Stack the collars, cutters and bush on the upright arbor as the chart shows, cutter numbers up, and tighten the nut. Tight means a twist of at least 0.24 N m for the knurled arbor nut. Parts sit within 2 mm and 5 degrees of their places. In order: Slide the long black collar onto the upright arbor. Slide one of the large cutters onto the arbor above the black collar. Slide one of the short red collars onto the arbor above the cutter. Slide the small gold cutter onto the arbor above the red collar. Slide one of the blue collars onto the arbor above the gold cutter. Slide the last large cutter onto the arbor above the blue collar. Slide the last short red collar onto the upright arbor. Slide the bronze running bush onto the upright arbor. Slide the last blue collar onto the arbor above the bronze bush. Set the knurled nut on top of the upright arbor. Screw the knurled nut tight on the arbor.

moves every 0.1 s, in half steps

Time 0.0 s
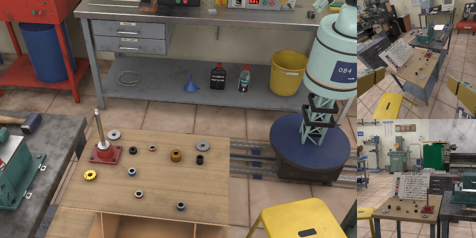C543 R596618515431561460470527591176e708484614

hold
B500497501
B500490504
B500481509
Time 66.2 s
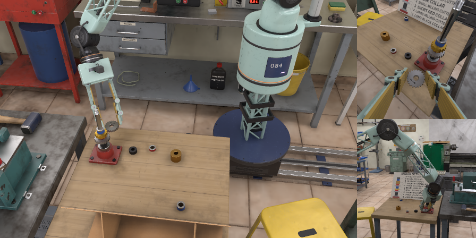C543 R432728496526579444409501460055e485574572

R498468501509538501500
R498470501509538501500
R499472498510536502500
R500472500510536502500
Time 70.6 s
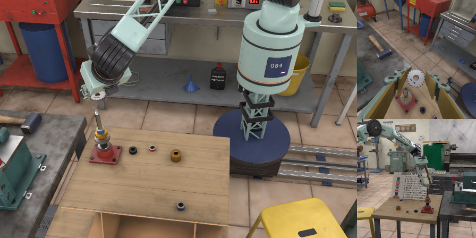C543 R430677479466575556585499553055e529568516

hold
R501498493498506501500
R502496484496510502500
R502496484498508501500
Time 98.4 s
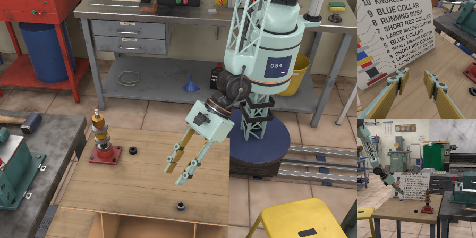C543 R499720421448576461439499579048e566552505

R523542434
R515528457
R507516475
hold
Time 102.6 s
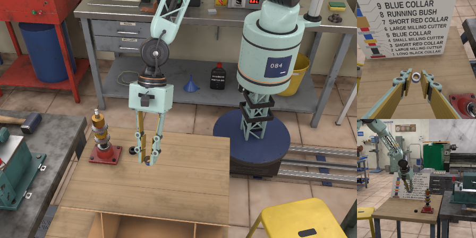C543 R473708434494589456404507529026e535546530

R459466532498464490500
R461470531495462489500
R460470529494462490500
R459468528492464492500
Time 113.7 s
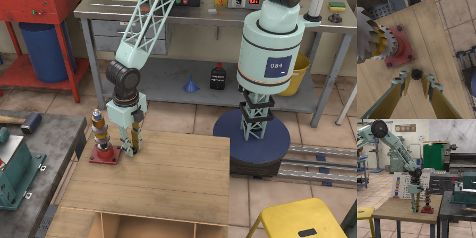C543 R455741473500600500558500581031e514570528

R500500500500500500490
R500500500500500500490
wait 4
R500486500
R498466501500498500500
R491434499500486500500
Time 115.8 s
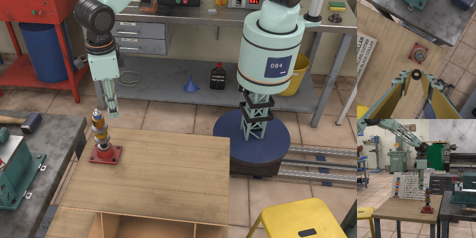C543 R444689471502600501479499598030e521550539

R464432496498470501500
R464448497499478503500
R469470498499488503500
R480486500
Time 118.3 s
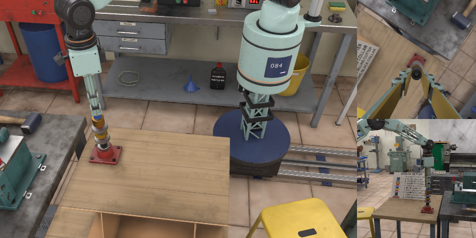C543 R429684469500600500478500598030e515558539

R500502500500582500500
R500502500500582500500
R500502500500582500500
R500502500500582500500
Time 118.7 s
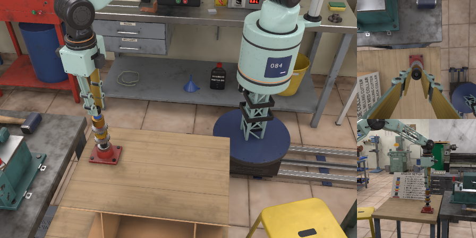C543 R429684469500600500539500592030e515558539

R500502500500582500500
R500502500500580500500
R500502500500580500500
R501502502500582500500
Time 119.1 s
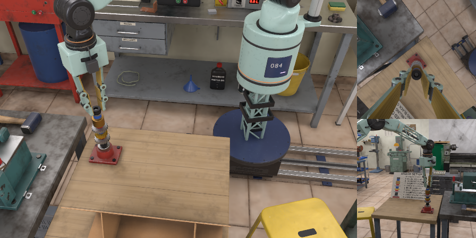C543 R429684469500600500585500553030e514558539

R501502502500582500500
R501502502500582500500
R501502502500580500500
R501502502500580500500
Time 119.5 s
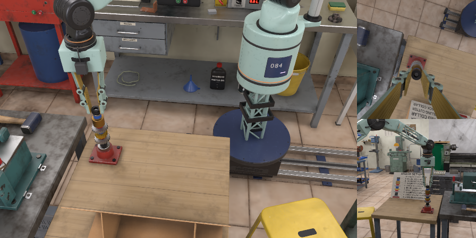C543 R429685469500600500600500495030e514558539

R501502502500582500500
R501502502500582500500
R501502502500582500500
R501502502500582500500
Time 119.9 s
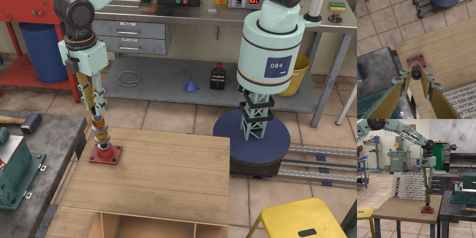C543 R429685469500600500583500444030e514558539

R501500502500580500500
R501500502500580500500
R501500502500582500500
R500500500500582500500
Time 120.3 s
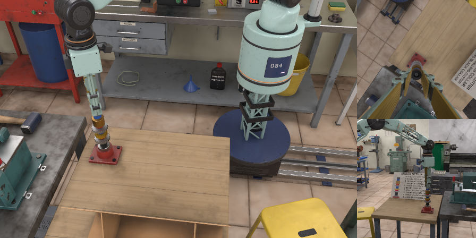C543 R429685469500600500535500406030e515558539

R500500500500582500500
R500500500500582500500
R500500500500582500500
R500500500500580500500
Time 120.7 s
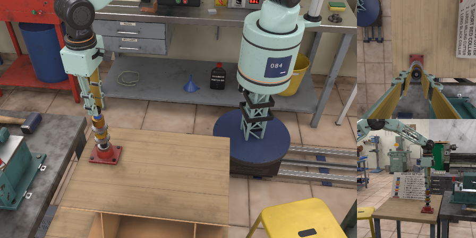C543 R429685469500600500474500403030e515558539

R500500500500580500500
R500500500500582500500
R500500500500580500500
R500500500500580500500
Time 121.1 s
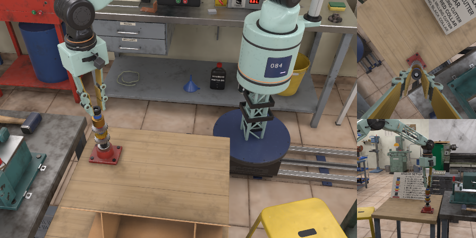C543 R429685469500600500424500435030e514558539

R500500500500582500500
R500500500500582500500
R500500500500580500500
R500500500500580500500
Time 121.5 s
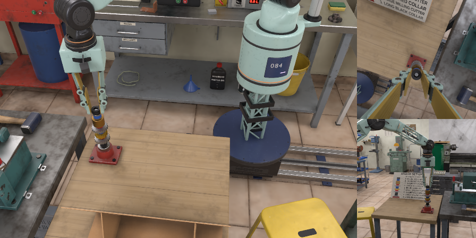C543 R429685469500600500400500498030e514558539

R500500500500580500500
R500500500500582500500
R500500500500582500500
R500500500500564500511
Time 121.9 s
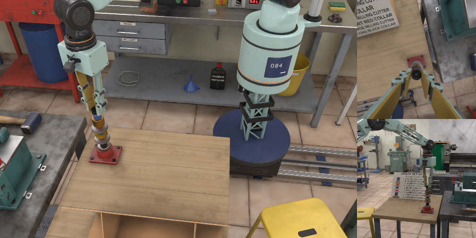C543 R429685469500600500417500556030e514558539

R500500500500532500500
hold
hold
hold
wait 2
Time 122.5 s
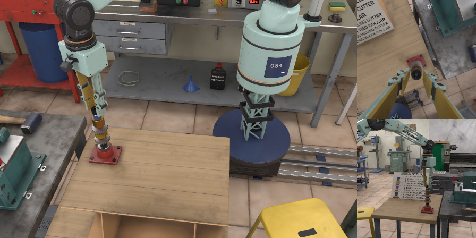C543 R429685469500600500421500562042e514558539

hold
R500500500500464500500
R500500500500430500500
R500500500500418500500
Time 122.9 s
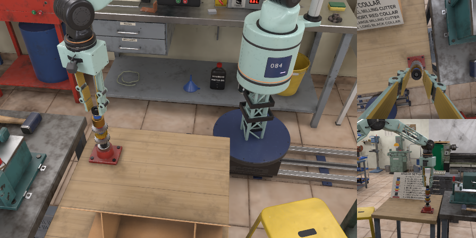C543 R429685469500600500406500533042e514558539

R500500500500418500500
R500500500500416500500
R500500500500418500500
R500500500500418500500
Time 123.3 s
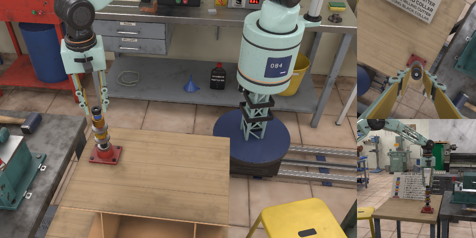C543 R429685469500600500404500471042e514558539

R500500500500418500500
R500500500500418500500
R500500500500416500500
R500500500500418500500
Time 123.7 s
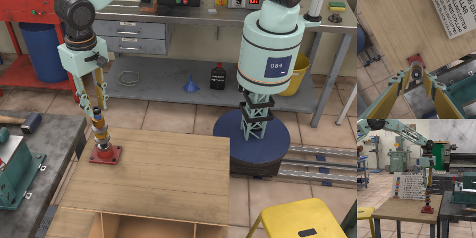C543 R429685469500600500439500420042e515558539

R500500500500418500500
R500500500500418500500
R500500500500418500500
R500500500500418500500
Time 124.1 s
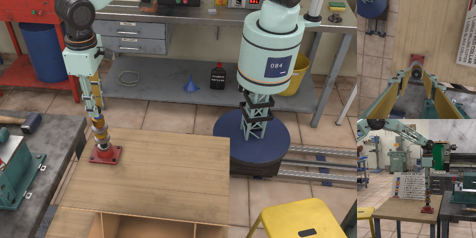C543 R429685469500600500497500400042e515558539

R500500500502418499500
R500500500502418499500
R500500500500418500500
R500500500500418500500
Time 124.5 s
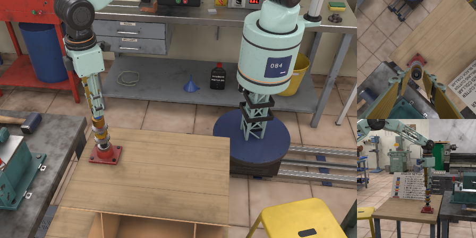C543 R429685469500600500556500417042e514558539

R500500500500418500500
R500500500500418500500
R501500502500418500500
R500500500500418500500
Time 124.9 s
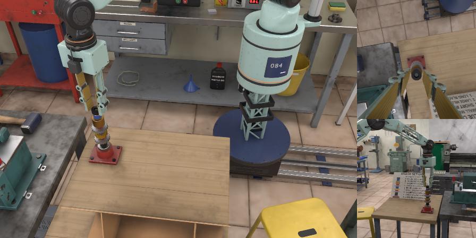C543 R429685469500600500594500465042e514558539

R499502498500418500500
R500500500500418500500
R500498500500418500500
R500500500500418500500
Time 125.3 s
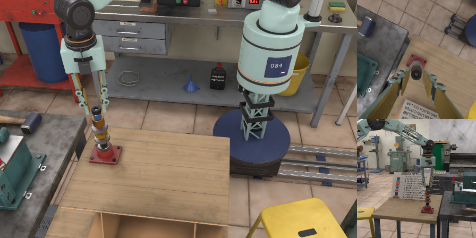C543 R429685469500600500598500519042e514558539

R500500500500416500500
R500500500500418500500
R500500500500418500500
R500500500500418500500
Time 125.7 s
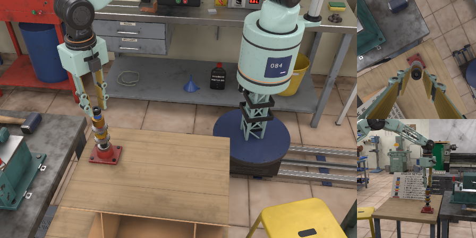C543 R429685469500600500569500573042e514558539

R500500500500418500500
R500500500500418500500
R500500500500418500500
R500500500500418500500
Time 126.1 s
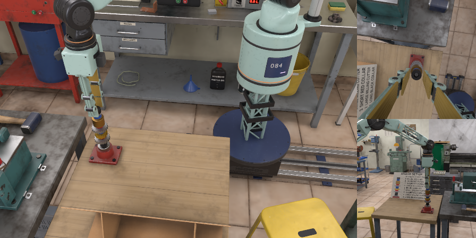C543 R429685469500600500505500600042e514558539

R500500500500418500500
R500500500500416500500
R500500500500436500500
R500500500500470500500
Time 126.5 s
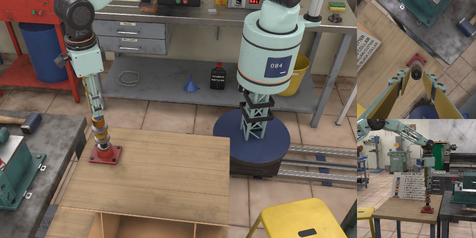C543 R429685469500600500455500589042e514558539

hold
hold
R500500500500502500460
R500500500500500500460
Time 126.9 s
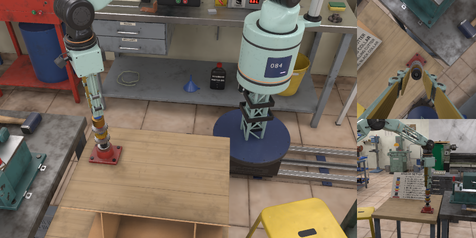C543 R429685469500600500454500589042e514558539

R500500500500500500460
hold
R500500500500500500468
hold
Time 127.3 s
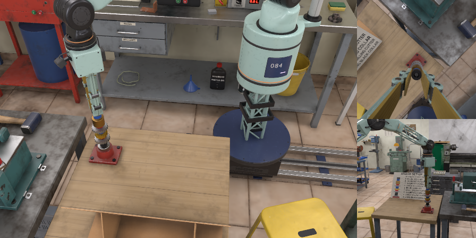C543 R429685469500600500454500589031e514558539

hold
hold
R500500500500536500500
R500500500500570500500
R500500500500582500500
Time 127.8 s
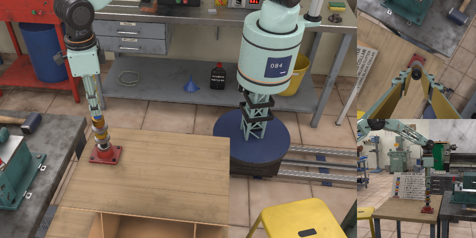C543 R429685469500600500479500598030e514558539

R500500500500582500500
R500500500500582500500
R500500500500582500500
R500500500500584500500
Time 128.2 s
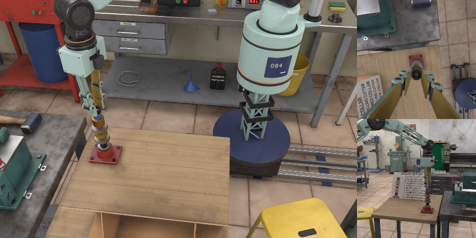C543 R429685469500600500546500589030e514558539

R500500500500582500500
R500500500500582500500
R500500500500582500500
R500500500500582500500
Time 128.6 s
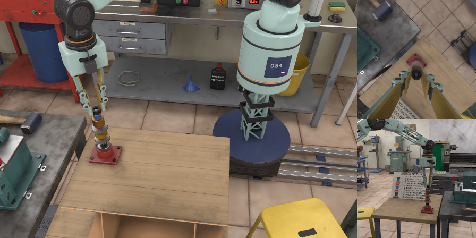C543 R429685469500600500589500545030e514558539

R500500500500582500500
R500500500500584500500
R500500500500584500500
R500500500500582500500
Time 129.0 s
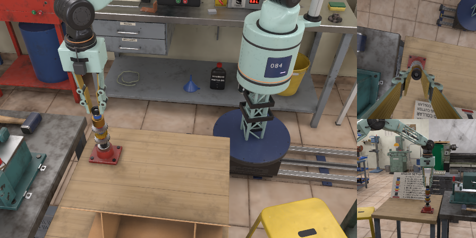C543 R429685469500600500600500491030e514558539

R500500500500582500500
R500500500500582500500
R500500500500582500500
R500500500500582500500
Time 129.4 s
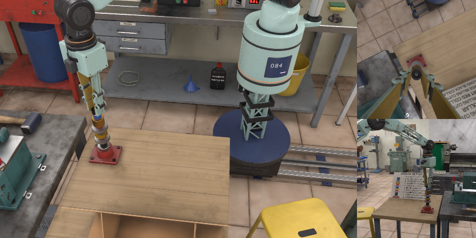C543 R429685469500600500571500429030e514558539

R500500500500582500500
R500500500500584500500
R500500500500584500500
R500500500500582500500
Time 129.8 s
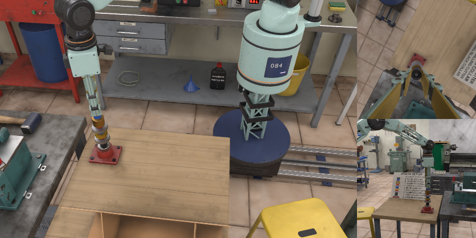C543 R429685469500600500516500401030e514558539

R500500500500582500500
R500500500500582500500
R500500500500582500500
R500500500500582500500
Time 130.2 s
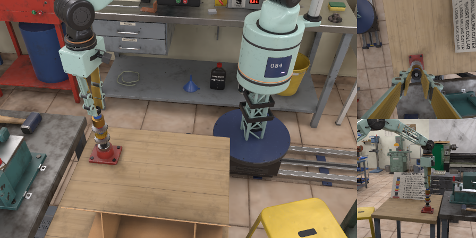C543 R429685469500600500455500410030e514558539

R500500500500584500500
R500500500500582500500
R500500500500582500500
R500500500500582500500
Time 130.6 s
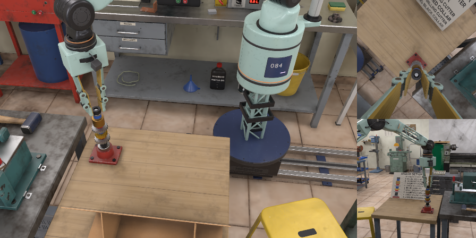C543 R429685469500600500411500453030e514558539

R500500500500582500500
R500500500500582500500
R500500500500584500500
R500500500500584500500
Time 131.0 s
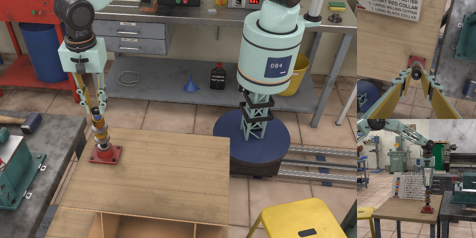C543 R429685469500600500401500514030e514558539

R500500500500582500500
R500500500500582500500
R500500500500564500511
R500500500500532500500
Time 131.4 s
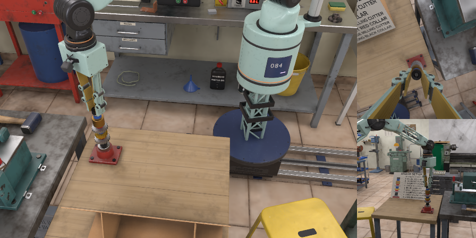C543 R429685469500600500421500562033e514558539

hold
hold
hold
hold
R500500500500464500500
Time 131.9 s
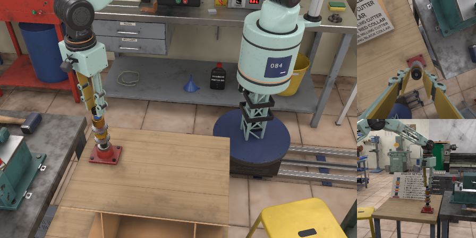C543 R429685469500600500422500562042e514558539

R500500500500430500500
R500500500500418500500
R500500500500418500500
R500500500500416500500
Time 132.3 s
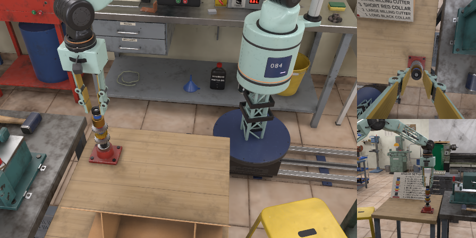C543 R429685469500600500401500511042e514558539

R500500500500416500500
R500500500500418500500
R500500500500418500500
R500500500500418500500
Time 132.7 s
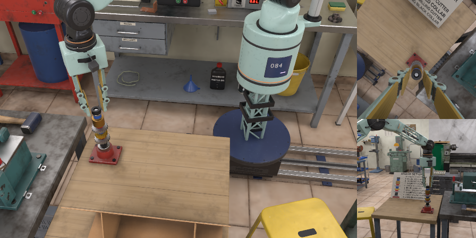C543 R429685469500600500413500450042e514558539

R500500500500418500500
R500500500500418500500
R500500500500418500500
R500500500500418500500
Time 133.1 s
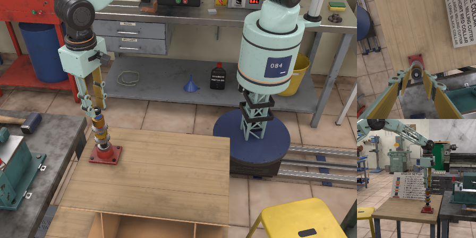C543 R429685469500600500459500409042e514558539

R500500500500418500500
R500500500500416500500
R500500500500416500500
R500500500500418500500
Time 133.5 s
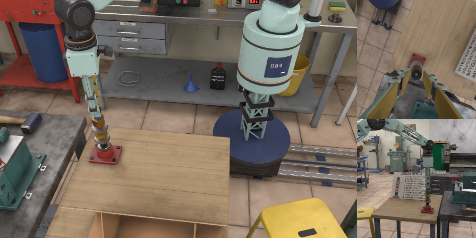C543 R429685469500600500520500402042e514558539

R500500500500418500500
R500500500500418500500
R500500500500418500500
R500500500500418500500
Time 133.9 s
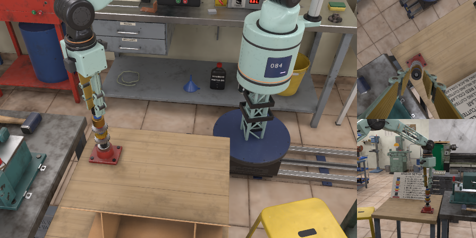C543 R429685469500600500574500432042e514558539

R500500500500418500500
R500500500500418500500
R500500500500418500500
R500500500500418500500
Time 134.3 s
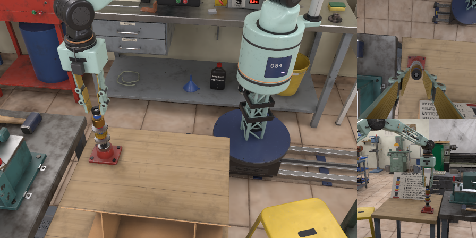C543 R429685469500600500598500481042e514558539

R500500500501418502500
R500502500501418502500
R500500500500418500500
R500500500500416500500
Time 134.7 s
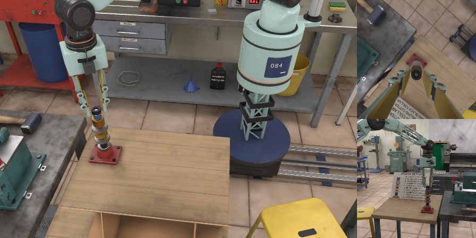C543 R429685469500600500588500548042e514558539

R501500502500418500500
R500500500500418500500
R500500500500418500500
R500500500500418500500
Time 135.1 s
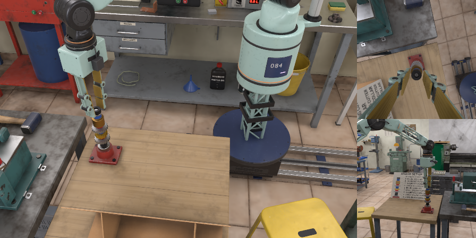C543 R429685469500600500543500591042e514558539

R500500500500418500500
R500500500500418500500
R500500500500418500500
R500500500500416500500
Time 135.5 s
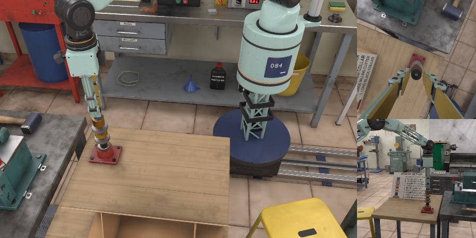C543 R429685469500600500482500598042e514558539

R500500500500436500500
R500500500500470500500
hold
hold
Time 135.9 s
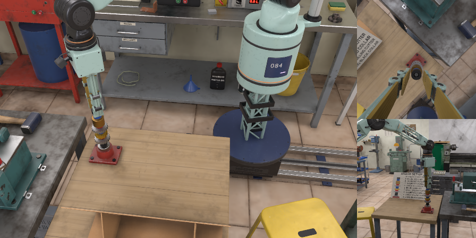C543 R429685469500600500454500589042e514558539

R500500500500502500460
R500500500500500500460
R500500500500500500460
R500500500500500500464
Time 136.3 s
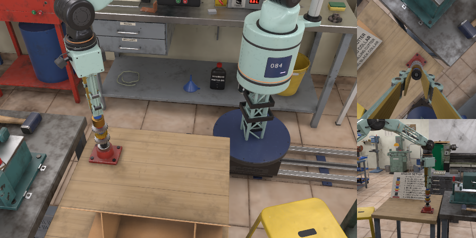C543 R429685469500600500454500589031e514558539

hold
hold
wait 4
R500500500500536500500
R500500500500570500500
